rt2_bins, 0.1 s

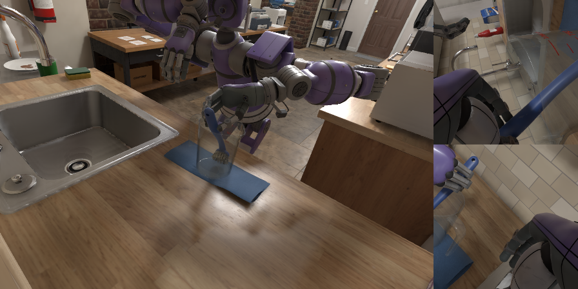R 406 75 204, 10 3 -99, 92 38 10, 38, tips 15 20 124, 21 73 126, 4 73 125, -13 74 121. L 496 295 178, 91 10 -40, -13 99 -3, 19, tips 14 -30 124, 20 -64 125, 4 -64 125, -12 -60 121. Camera 912 606 472, -67 -48 -56, -64 76 11

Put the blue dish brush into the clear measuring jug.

0 128 128 128 128 128 128 155 128 128 128 128 128 128 128 128 128 128 128 128 128 128 130 128 128 128 244 129 129 129 128 128 128 128 128 128 128 128 128
